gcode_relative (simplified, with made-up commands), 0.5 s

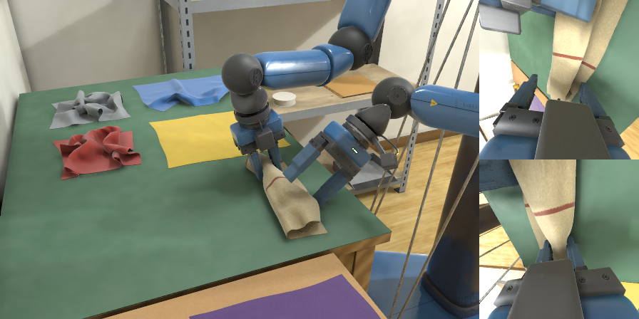R 473 -54 823, -25 1 -97, 97 -3 -25, 30. L 451 68 851, 74 -2 -67, -67 2 -74, 83. Base. Camera 808 668 1312, -30 -81 -50, -93 36 -2

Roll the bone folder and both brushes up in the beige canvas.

T1 G91 G1 X0.0 Y0.0 Z0.0 A0.0 B0.0 C0.0 S24.4
T2 G91 G1 X10.7 Y-1.0 Z-7.5 A0.4 B17.7 C0.0 S83.2
